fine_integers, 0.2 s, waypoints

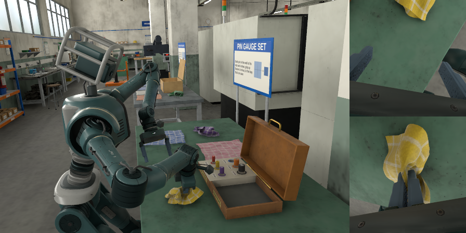R 370 -190 72, 0 44 -90, 2 -90 -44, 3. L 284 15 135, 18 -43 -88, -94 -35 -2, 109. Base. Camera 213 -1155 634, 13 96 -26, 99 -14 -5
36980,-19027,7158,-26866,-204,-83,333,28397,1453,13534,23135,-16115,5916,10949,0,0,0

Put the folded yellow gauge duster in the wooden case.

37802,-20643,6451,-26744,-85,-106,0,28395,1455,13533,23136,-16116,5916,10949,-3,16,0
